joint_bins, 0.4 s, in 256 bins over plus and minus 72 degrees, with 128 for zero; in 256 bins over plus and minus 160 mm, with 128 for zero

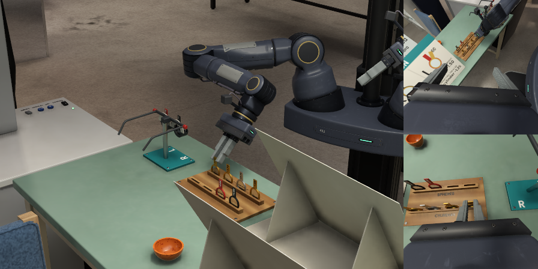R joints 52 78 76 119 43 -88 87, 532 -243 867, 63 -25 -74, -36 -93 1, 12. L joints -13 -6 -6 120 28 43 82, 398 105 1118, 39 -64 -65, -92 -24 -32, 110. Torso joints 505. Camera 1953 584 1686, -77 -48 -41, -52 85 -1

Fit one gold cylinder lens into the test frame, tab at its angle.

127 125 134 128 133 125 126 0 128 128 128 128 128 128 128 255 128
